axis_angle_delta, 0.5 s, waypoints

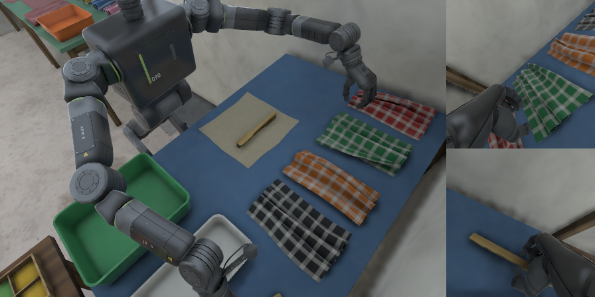R 696 -375 24, 0 0 -100, 92 -39 0, 10, tips 17 29 106, 18 64 107, 6 45 63, -10 42 56, -22 42 51. L 600 390 102, 0 0 -100, -99 14 0, 35, tips 15 -22 125, 21 -71 126, 4 -72 125, -12 -72 122, -27 -74 109. Base. Camera 754 -367 740, -48 39 -79, 74 66 -12

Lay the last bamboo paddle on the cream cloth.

right position: -0.4 1.1 3.9; rotation: -0.04 -0.11 0.99 0.7; gripper: 0.0; thumb: 0.0 0.3 -0.2; index: 0.0 -0.4 -0.2; middle: 0.0 0.0 0.0; ring: 0.0 0.0 0.0; little: 0.0 0.0 0.0
left position: 0.0 0.0 0.0; rotation: 0.07 -0.99 -0.09 0.1; gripper: 3.5; thumb: 0.0 0.0 0.0; index: 0.0 0.1 0.0; middle: 0.0 0.1 0.0; ring: 0.0 0.0 0.0; little: 0.0 0.1 0.0
base: 0.0 0.0 0.0
